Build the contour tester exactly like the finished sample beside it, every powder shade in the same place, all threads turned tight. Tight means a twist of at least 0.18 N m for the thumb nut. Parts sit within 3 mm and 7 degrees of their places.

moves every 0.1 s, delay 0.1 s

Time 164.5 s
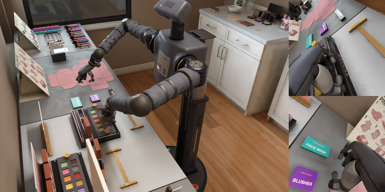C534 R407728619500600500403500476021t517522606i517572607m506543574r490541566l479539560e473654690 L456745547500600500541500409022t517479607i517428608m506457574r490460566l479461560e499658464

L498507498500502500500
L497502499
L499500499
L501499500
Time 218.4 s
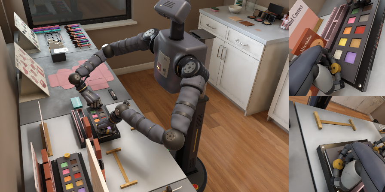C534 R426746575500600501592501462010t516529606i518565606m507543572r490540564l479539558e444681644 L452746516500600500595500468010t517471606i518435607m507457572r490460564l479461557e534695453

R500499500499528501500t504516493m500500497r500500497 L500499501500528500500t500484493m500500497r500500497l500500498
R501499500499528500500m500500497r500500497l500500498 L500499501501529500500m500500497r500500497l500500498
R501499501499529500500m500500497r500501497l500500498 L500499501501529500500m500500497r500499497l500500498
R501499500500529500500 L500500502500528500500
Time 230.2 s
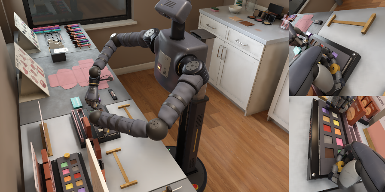C534 R428746575500600500489500401003t524535604i520560606m507545562r490543556l478542551e455674670 L452746517500600500492500400008t520469606i519436607m507455562r490457556l478458551e515686459

R492499504t494510495
Rt493505498i502489494
R499501501500500500500t494502499i502491496 B500500500
Ri501492496
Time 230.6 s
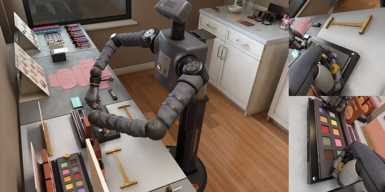C534 R428746574500600500483500402000t526546601i519555605m507545562r490543556l478542551e455674670 L453746517501600501486501401008t520468606i519436608m507455562r490457556l478458551e514686459

Rt495506497i500491496
Rt495504498i500494497 L497500500
hold
R499501500
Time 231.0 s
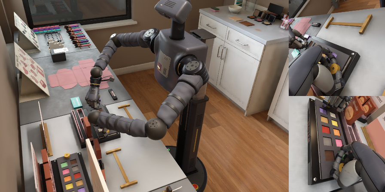C534 R429746574500600500483500401000t524543604i521553606m507545562r490543556l478542551e455674670 L453746517501600501486501401008t521468606i519436607m507455562r490457556l478458551e514686459

Rt496504497
Ri501495496
hold
R499501500t497504497
Rt497503497i501496497
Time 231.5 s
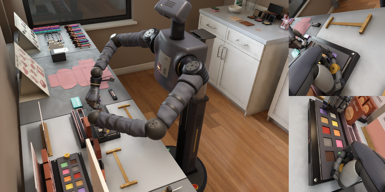C534 R429746574500600500483500402000t522543603i519553606m507545562r490543556l478542551e455674670 L452746517501600501486501401008t521468606i519436607m507455562r490457556l478458551e514686459

hold
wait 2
Rt497501498i501499498m500500501r500499501l500499501 Lt498490495i501511495
Rt496492503i499508501m500499505r500498503l500500503 Lt501500500i500501500
Rt495483504i497517503m500499506r500499505l501498506 Lt500501500i500499500
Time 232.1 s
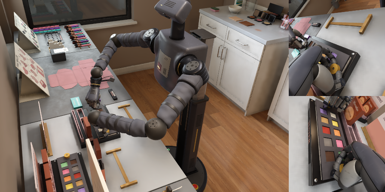C534 R430746574500600500483500402000t522542602i520554605m507545563r490543556l478542551e455674670 L452746517501600501486501401009t521469606i518436608m507455562r490457556l478458551e514686459

Rt496481503i497518503m500498508r500499505l501498507 Lt499502500i500498500
Rt496483502m499499507 L498500500t498503501i500497500
Rt497487502i499507501m499500505r500500502l501499503 Lt497507499i499494499m500501503r500501502l500501501
Rt499496500r500500502l500500501 Lt496508499i499494499m500501506r500500504l501502505
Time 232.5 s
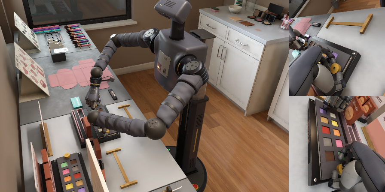C534 R429746574500600500483500402021t517521606i517571607m506543573r490541562l478540558e455674670 L452745517500600500486500401015t521473607i518432608m507455562r490457556l478458551e514686459

Rt500501500m500501501r500500502l500500501 Li499497500r500501504l500501503
R501501500t500503499i500498500r500499503 Lt498501500m500500506r500503504l501502503
Rt500507498i501493498m500500497r500499500l501500498 Lm500500506r500502504l501502503
R496493506501501500500t501510498i502489497r500500497 L500494499500498500500r500501505
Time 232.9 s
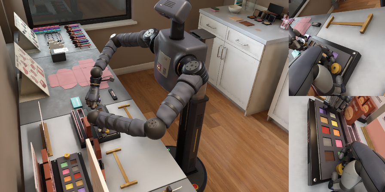C534 R429746574500600500483500402023t517520607i517573607m506544574r490541565l478539560e455674670 L452745517501600500486500401023t517479606i517428608m507456569r490459561l478460555e514686459

R487480515501502500500t500500501i500502501m500500501r500500501l500500501 L500484497500494500500m499500503
R482472526500502500500r500500502l500500502 L499477493500487500500l500500502
R481473538500503500500i499505501 L497477488500479500500m500500501r500500501
R481476543499503500500i499502500r500500501 L496479484500475500500
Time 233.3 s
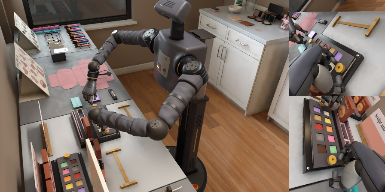C534 R423737582500600501480501402020t517523607i517571608m506544574r490540565l479539560e458669674 L451738515501600500501500400022t517478606i517428608m506456574r490460566l479462558e516684456

R480481545500503500500t500499500 L496480481500474500500l500499501
R480484546500503500500 L495482480500474500500e519487483
R479486546500504500500 L495483479500473500500
R482491541i500499500 L495484479500473500500
